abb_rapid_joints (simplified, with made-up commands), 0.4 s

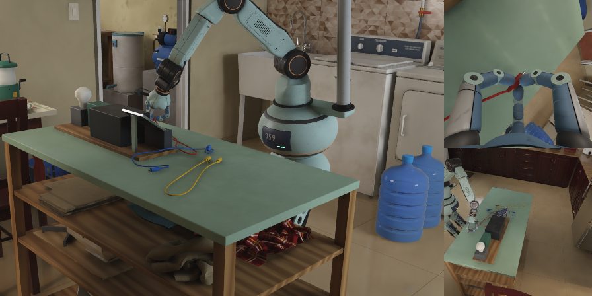R joints 28 36 103 127 -33 -4, 396 -372 41, -7 -52 -85, -92 -29 26, 11, tips 0 -14 132, 10 5 131, -12 8 132. Torso joints 255. Base. Camera 1797 1297 565, -71 -65 -28, -68 73 3
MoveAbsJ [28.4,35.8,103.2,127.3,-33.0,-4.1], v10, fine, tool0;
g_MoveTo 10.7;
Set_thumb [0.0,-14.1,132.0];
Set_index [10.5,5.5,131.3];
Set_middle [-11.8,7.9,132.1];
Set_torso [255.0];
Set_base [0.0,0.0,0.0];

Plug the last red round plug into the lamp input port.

MoveAbsJ [28.7,33.5,106.5,123.7,-29.9,-6.2], v40, fine, tool0;
g_MoveTo 0.0;
Set_thumb [0.0,-10.6,129.9];
Set_index [10.1,5.5,131.0];
Set_middle [-7.8,1.9,128.1];
Set_base [0.2,0.0,0.0];
